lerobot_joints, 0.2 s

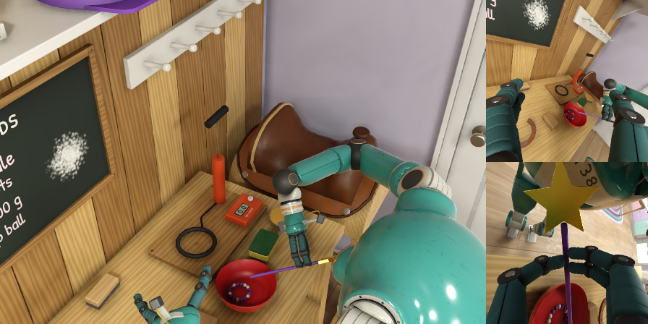R joints 68 55 -48 121 116 -81 -35, 280 -50 133, -54 48 -69, -12 77 63, 3, tips 0 -11 129, 12 9 130, -12 9 130. L joints 21 58 51 120 -66 76 -87, 412 340 387, 62 -75 -21, -66 -65 38, 126, tips 0 75 145, 12 -74 147, -12 -74 147. Torso joints 434. Camera -69 897 1290, 39 -68 -63, -87 -50 0
{"right_j1.pos": 68.3, "right_j2.pos": 55.0, "right_j3.pos": -47.7, "right_j4.pos": 120.7, "right_j5.pos": 115.6, "right_j6.pos": -80.6, "right_j7.pos": -34.9, "right_grip.pos": 2, "right_thumb_x.pos": 0.0, "right_thumb_y.pos": -11.1, "right_thumb_z.pos": 128.5, "right_index_x.pos": 11.5, "right_index_y.pos": 8.7, "right_index_z.pos": 129.6, "right_middle_x.pos": -11.5, "right_middle_y.pos": 8.6, "right_middle_z.pos": 129.7, "left_j1.pos": 20.6, "left_j2.pos": 58.5, "left_j3.pos": 51.0, "left_j4.pos": 119.9, "left_j5.pos": -66.0, "left_j6.pos": 76.4, "left_j7.pos": -87.4, "left_grip.pos": 100, "left_thumb_x.pos": 0.0, "left_thumb_y.pos": 75.1, "left_thumb_z.pos": 145.4, "left_index_x.pos": 11.5, "left_index_y.pos": -74.1, "left_index_z.pos": 146.5, "left_middle_x.pos": -11.5, "left_middle_y.pos": -74.1, "left_middle_z.pos": 146.5, "t1.pos": 434.0}

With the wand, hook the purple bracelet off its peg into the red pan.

{"right_j1.pos": 67.4, "right_j2.pos": 57.4, "right_j3.pos": -45.5, "right_j4.pos": 125.1, "right_j5.pos": 115.3, "right_j6.pos": -79.0, "right_j7.pos": -34.4, "right_grip.pos": 0, "right_thumb_x.pos": 0.0, "right_thumb_y.pos": 2.0, "right_thumb_z.pos": 120.4, "right_index_x.pos": 11.5, "right_index_y.pos": -3.2, "right_index_z.pos": 121.7, "right_middle_x.pos": -11.5, "right_middle_y.pos": -2.3, "right_middle_z.pos": 123.4, "left_j1.pos": 20.6, "left_j2.pos": 58.5, "left_j3.pos": 51.0, "left_j4.pos": 119.9, "left_j5.pos": -66.0, "left_j6.pos": 76.4, "left_j7.pos": -87.4, "left_grip.pos": 100, "left_thumb_x.pos": 0.0, "left_thumb_y.pos": 75.2, "left_thumb_z.pos": 145.4, "left_index_x.pos": 11.5, "left_index_y.pos": -74.1, "left_index_z.pos": 146.5, "left_middle_x.pos": -11.5, "left_middle_y.pos": -74.1, "left_middle_z.pos": 146.5, "t1.pos": 434.0}
